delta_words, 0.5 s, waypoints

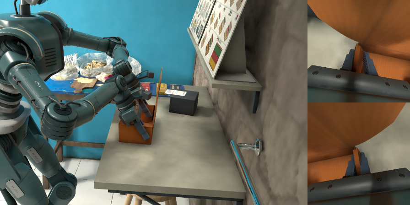R 12 567 1191, 54 84 -3, -4 -1 -100, 9. L 19 565 1392, 55 84 -2, -4 0 -100, 25. Base. Camera 603, 2 35 94, 100 -7 0

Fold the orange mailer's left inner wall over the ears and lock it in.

R up 1 tipaway 0 close 3 L right 1 up 2 away 11 tipaway 9 close 10 B500500500
